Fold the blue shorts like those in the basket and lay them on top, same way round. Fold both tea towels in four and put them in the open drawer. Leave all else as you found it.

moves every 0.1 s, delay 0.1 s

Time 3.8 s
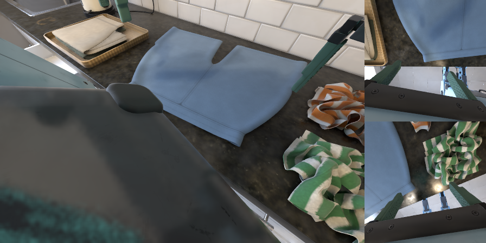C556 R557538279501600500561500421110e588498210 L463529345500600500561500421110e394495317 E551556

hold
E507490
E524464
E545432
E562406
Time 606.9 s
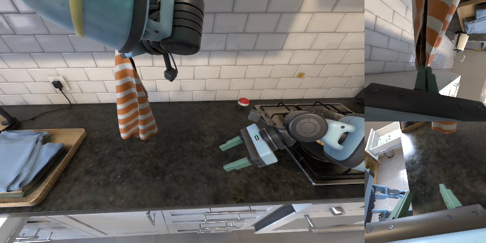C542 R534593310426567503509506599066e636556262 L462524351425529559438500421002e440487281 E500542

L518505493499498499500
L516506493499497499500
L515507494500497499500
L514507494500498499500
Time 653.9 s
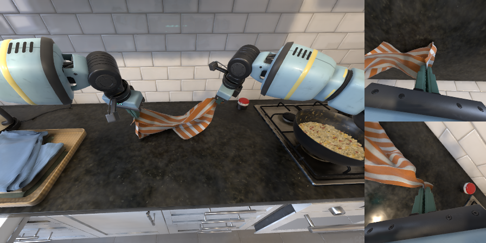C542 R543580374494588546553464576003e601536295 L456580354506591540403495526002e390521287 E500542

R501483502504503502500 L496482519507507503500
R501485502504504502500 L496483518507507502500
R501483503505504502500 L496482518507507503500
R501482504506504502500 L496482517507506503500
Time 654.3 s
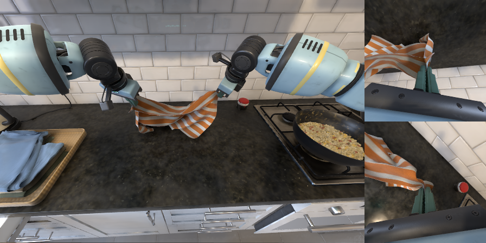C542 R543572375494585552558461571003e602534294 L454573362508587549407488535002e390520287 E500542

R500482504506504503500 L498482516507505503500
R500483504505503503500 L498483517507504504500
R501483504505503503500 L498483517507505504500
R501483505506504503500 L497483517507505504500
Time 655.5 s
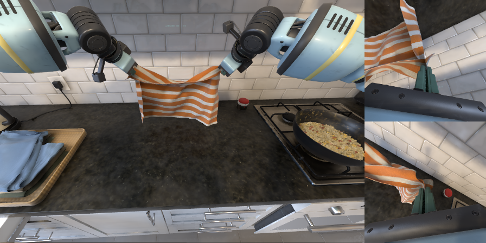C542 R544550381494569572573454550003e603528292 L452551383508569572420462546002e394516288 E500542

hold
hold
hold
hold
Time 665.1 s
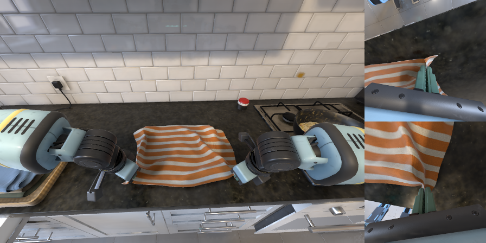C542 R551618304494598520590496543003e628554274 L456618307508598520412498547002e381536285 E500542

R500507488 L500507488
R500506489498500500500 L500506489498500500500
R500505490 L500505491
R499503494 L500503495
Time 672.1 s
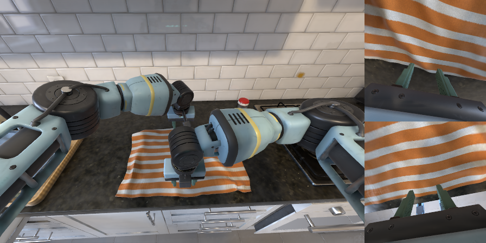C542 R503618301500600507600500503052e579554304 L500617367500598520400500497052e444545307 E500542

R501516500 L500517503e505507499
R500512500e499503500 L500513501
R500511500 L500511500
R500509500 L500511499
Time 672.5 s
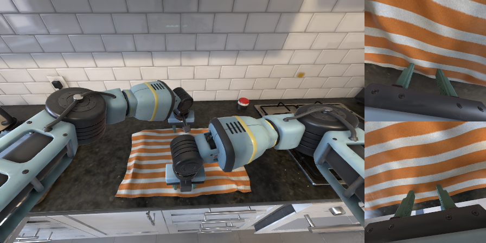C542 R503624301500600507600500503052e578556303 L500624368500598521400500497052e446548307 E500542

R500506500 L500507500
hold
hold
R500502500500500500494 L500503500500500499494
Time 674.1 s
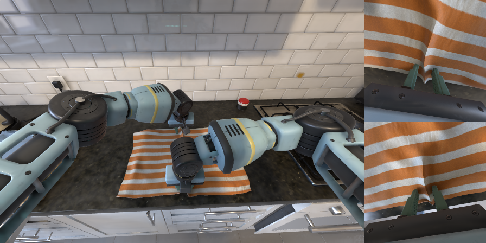C542 R503625301500600507600500503033e578557304 L500625368500598521400501497032e446549307 E500542

hold
R500502500500500500495 L500503500500500500496
hold
hold
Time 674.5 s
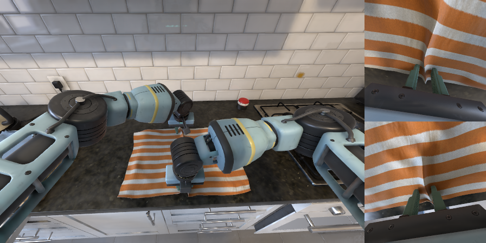C542 R503625301500600507600500503028e578557304 L500625368500598521400500497028e446549307 E500542

hold
R500502500500500500495 L500503500500500500494
hold
hold
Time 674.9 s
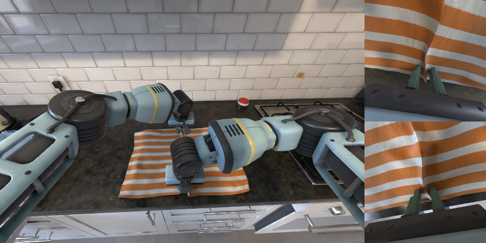C542 R503625301500600507600500503023e578557304 L500625368500598521400500497022e446549307 E500542

hold
R501502501500500500495 L500503500500500500496
hold
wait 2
R500503500500500500495 L500503500499500500494
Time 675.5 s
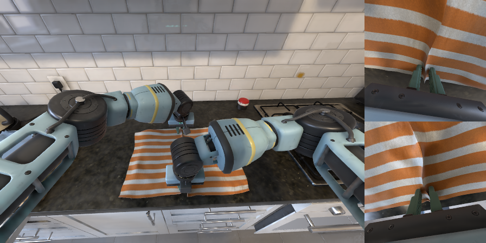C542 R503625301500600507600500503018e579557304 L500625368500598522400500497019e446549307 E500542

hold
hold
hold
R500502500500500500496 L500503500500500500496
hold
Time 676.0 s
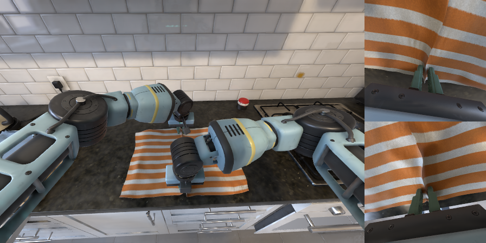C542 R503625301500600507600500503010e578557304 L500625368500598521400500497010e446549307 E500542

hold
hold
R500503500500500500497 L500503500500500500497
L500503500500500500497
L499503500500500500503
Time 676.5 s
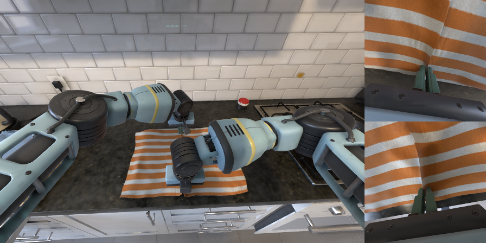C542 R503625301500600508600500503005e578557304 L500625368500598521400500497004e446549307 E500542

hold
L499503500499500500495
hold
L500503500500500500500
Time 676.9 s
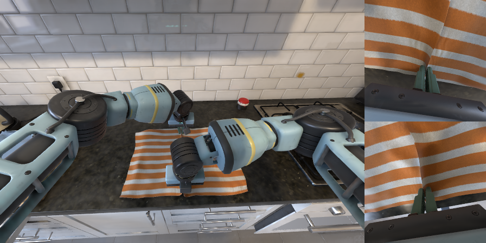C542 R503625301500600508600500503005e578557304 L500625368500598521400500497002e446549307 E500542

hold
hold
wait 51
R500499500 L499500500
R500496501499499500500 L499497500499499500500
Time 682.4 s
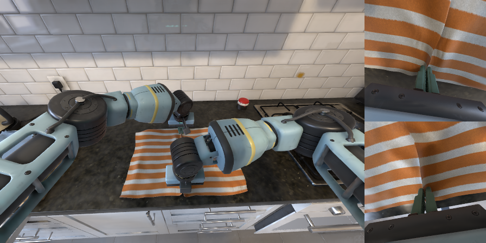C542 R503625301500600507600500503005e578557304 L500625368500598521400500497002e445549307 E500542

R500493501500499500495 L499493501
R500490500500499500500 L500490501500499500500
R500489499 L500489500
R500488500500499499500 L499489499500498500500
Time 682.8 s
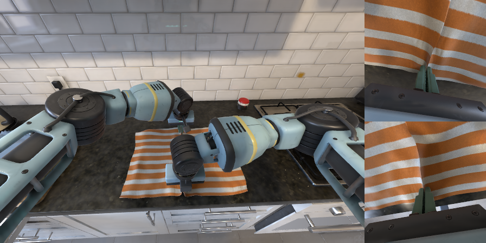C542 R503621301500600507600500504002e579555303 L500621368500598521400500496002e445547307 E500542

R501487502500496499500 L498487500500496500500
R501485502500494499500 L496485501500495499500
R503483502500494499500 L493482501499494499500
R504480503500493499500 L489481501499493499500
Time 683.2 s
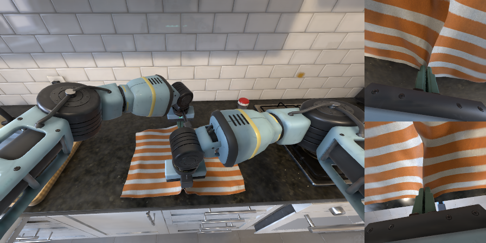C542 R503615301500600507599499510002e579551304 L498615368499598521400501490002e443543307 E500542

R504479505500493499500 L487479502499493499500e489485499
R504479505500493499500e504484499 L486479502499493499500e488485499
R505479506500493498500e504484498 L485479502500493499500e487486498
R506479507500493498500e505486498 L485479502500492498500e487487498
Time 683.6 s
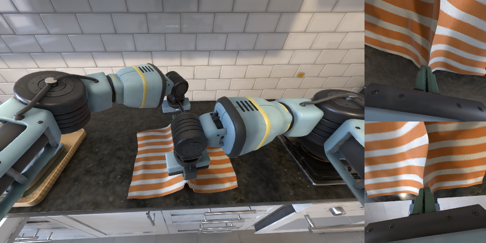C542 R505605303501600508598497521002e581544303 L492605369499598520402503480002e437536306 E500542

R506481508500491498500e505487498 L484480502500490497500
R508482509501488497500 L484483502500488497500
R508480511502487497500 L483480502500487496500
R509481513501487497500 L482481501500487496500
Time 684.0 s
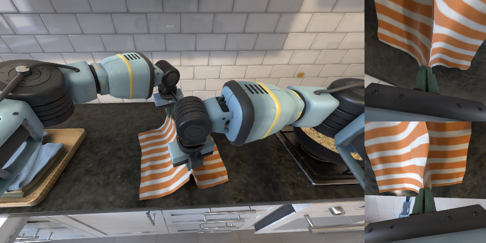C542 R508597307504600509593493535002e583539302 L486597370500598520407507464002e431532305 E500542

R510482516501487496500 L481482500500487496500
R510482517502487496500 L481482500500487496500
R510482518502486496500 L481482501501487496500
R510482519502486497500 L481483500501487497500
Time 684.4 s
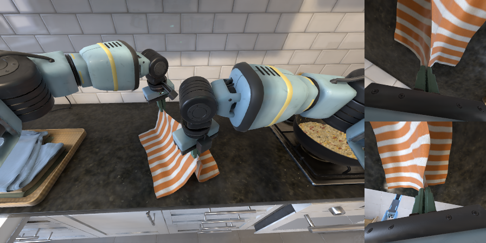C542 R513588314507599512584488553002e586534301 L477588370502598520416513447002e422527303 E500542

R509484519501487497500 L482484500500487497500e486488493
R507484520502487496500 L484484500500487496500
R506485521503487496500 L485484499502487496500
R504485522504487497500 L485485499503487496500
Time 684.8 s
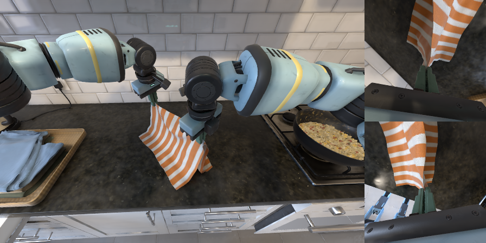C542 R517581322510598516571482568002e587531300 L470581370503597522429518432002e416523300 E500542

R504485524504487497500 L485485499503487496500
R505486525504487497500e500492498 L486486499503487496500
R504487526505487497500e500492498 L487486499504487496500
R504487526505486497500e500493498 L487487499504487497500
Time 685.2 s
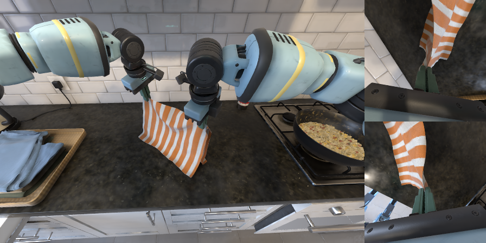C542 R519575333510597524555475579002e587528299 L464575370504596528445526420002e409519297 E500542

R504487526504486497500e500495499 L487488498504487497500
R504488526504487497500e500496499 L490488498503487496500
R503491525505487497500e501498499 L491491498503487496500
R502491524505487497500e500497499 L493490498504488496500
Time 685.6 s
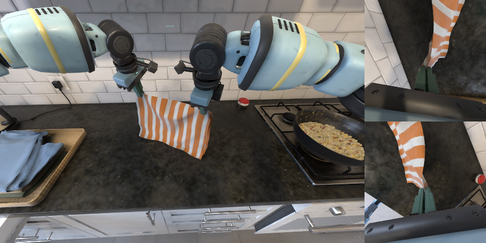C542 R521569344509594531537467587002e587526299 L459569369503594534464533413002e404516293 E500542

R502494522504489498500 L494494498504489497500
R501494521504490499500 L495495498504490499500
R501494520505490500500 L495494498504491499500
R501495520505491500500 L496494498504491499500
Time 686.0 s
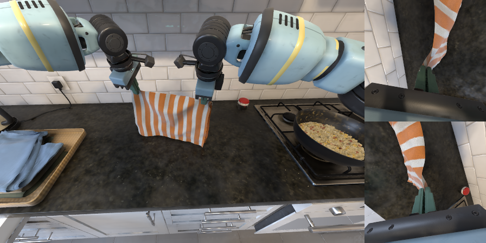C542 R521566353506592539521461590002e587526299 L456566368501592540479539410002e401514291 E500542

R499495519504491500500 L497495498503491499500e499492495
R498496519504491499500 L497496498503491499500
R498497518504491499500 L497497498504492499500
R499499516504491500500 L498499498504492499500
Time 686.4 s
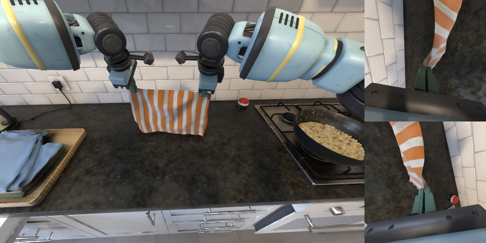C542 R521564362501590545508455589002e586527299 L454564367496589545492544411002e401511289 E500542

R499499510 L499499499
R500500503501498500500 L500499500501498500500
hold
hold
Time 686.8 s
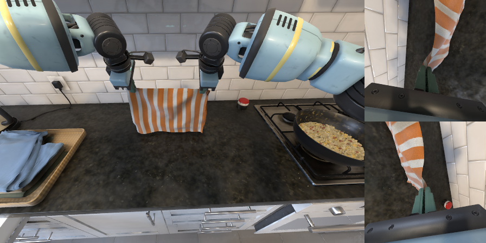C542 R521564365498588547502453588002e587528299 L454564367494588547498547412002e401511289 E500542

R500500500
hold
hold
hold
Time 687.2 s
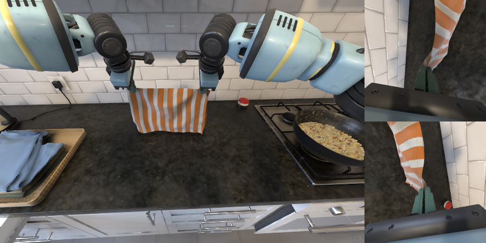C542 R521564365498588547502453588002e587528299 L454564367494588547498547412002e401511289 E500542

hold
hold
hold
hold
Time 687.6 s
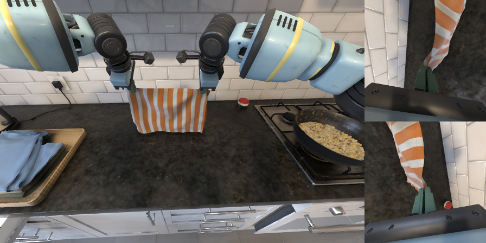C542 R521564365498588547502453588002e587528299 L454564367494588547498547412002e401511289 E500542

hold
hold
hold
hold
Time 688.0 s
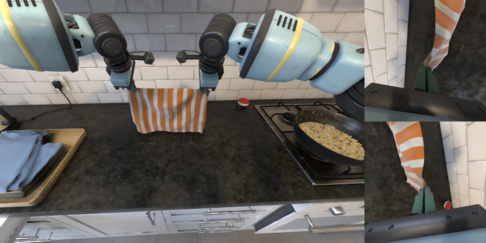C542 R521564365498588547502453588002e587528299 L454564367494588547498547412002e401511289 E500542

hold
hold
hold
hold
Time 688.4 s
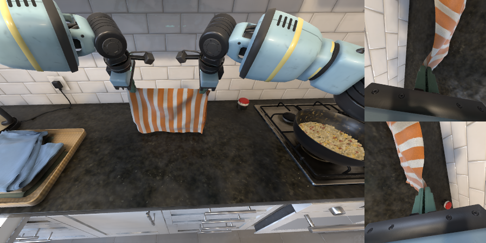C542 R521564365498588547502453588002e587528299 L454564367494588547498547412002e401511289 E500542

hold
hold
R500504500 L500504499
R500507499 L500508499
R500509498 L501510499
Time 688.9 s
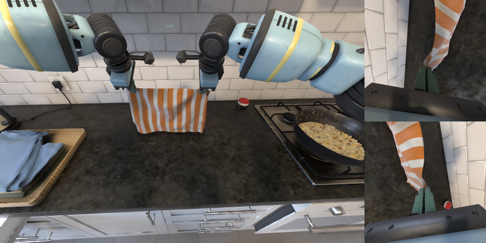C542 R521565365498588547502453588002e587528299 L454565367494588547498547412002e400511289 E500542

R500508498 L501509498499500500500
R500508496 L500508495
R500508492499500500500 L500507492
R500507488e505499498 L500507488
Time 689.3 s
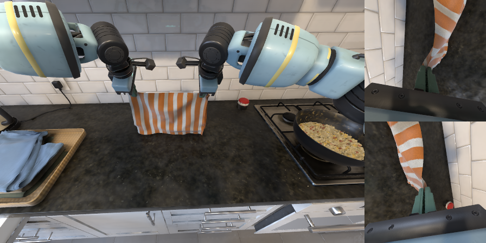C542 R521569364498588547502453588002e588530299 L454569365494588546498546411002e399512289 E500542

R500506486 L500506486499500499500
R500506483499500500500 L500506483
R500508481 L500507481499500500500e493498495
R500507481499500500500 L499507481e493496494
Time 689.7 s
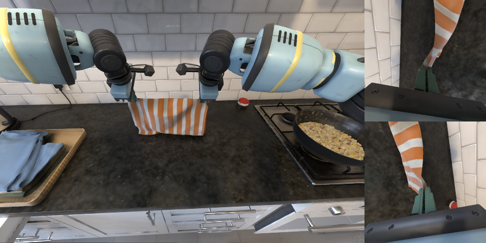C542 R521572357498589546502454589002e591530298 L454572359495589546498546411002e396512287 E500542

R500508482 L499508482e493499495
R500510483 L499510483499500500500e493500496
R500513483499500500500 L500513483e494501497
R500513483 L500513483
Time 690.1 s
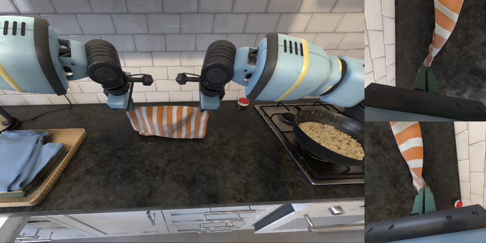C542 R521576350498589546502454589002e594532298 L454576351494589545498545411002e393512286 E500542

R500515483499500500500 L500515483499500500500
R499516483 L500517483
R499517483499500500500 L500517483
R500517482 L499517482499500500500
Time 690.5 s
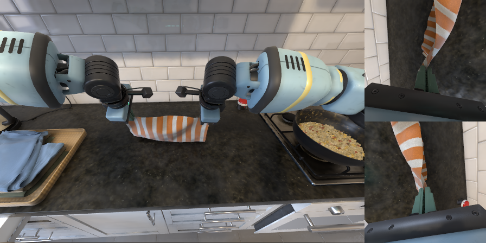C542 R520583342498589545503455589002e596535298 L454583344494589544498544410002e391514285 E500542

R501517482499500500500 L499517482
R500517482 L500517482499500500500
R500517482499500500500 L500517482e498503500
R500518482498500500500e501505501 L499517482499500500500e498502500
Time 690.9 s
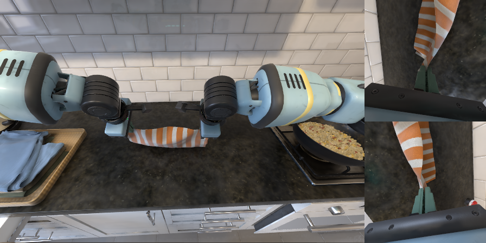C542 R520590334498590544503456590002e597538297 L454590336494590543497543410002e389516285 E500542

R500518482 L500517482498500500500
R499516483499500500500 L500517482
R500518483 L500518483499500500500
R500517483498500500500 L500517484499500500500
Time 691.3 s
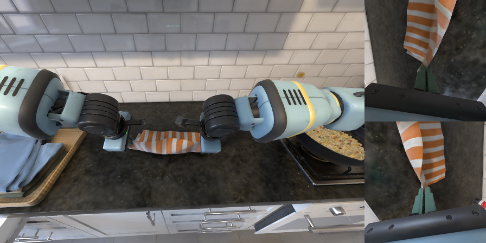C542 R520597326498591542503458591002e597541297 L453598328494591542497542409002e388519285 E500542

R500516484 L499516484498500500500
R500515485 L499515485
R500515486499499500500 L500515486
R500514487 L500514487499500500500
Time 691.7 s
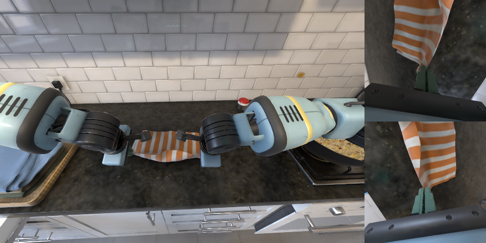C542 R520604320498591541503459591002e597545298 L453605321494591540497540408002e388522286 E500542

R500513488498500500500 L500514488498500500500
R499513488 L500513488
R499513488 L500513488499500500500
R500512489499500500500 L500512488e496516502
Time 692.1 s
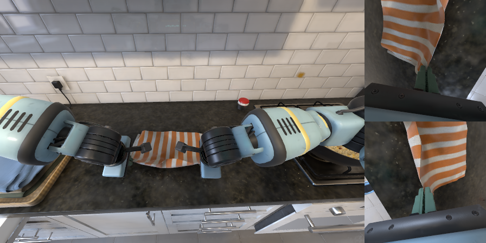C542 R520610314497592539503461592002e597549298 L453610316494592539497539408002e388525287 E500542

R501512489498500500500 L500512489498500500500e496517502
R500511489 L499511490
R500512489498500500500 L500511489498500500500
R500510489 L500510489
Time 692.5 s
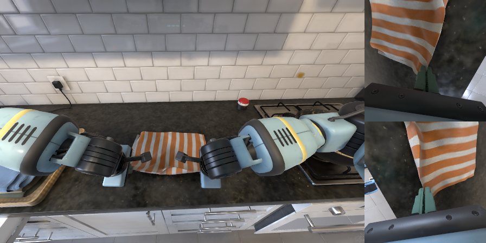C542 R520616309497593537503463593002e596552298 L453616311494593537497537407002e387531288 E500542

R500510489498500500500 L500510489498500500500
R500509490 L500509490
R500508491e497502501 L500508491498500500500
R500505494499500500500 L500506494
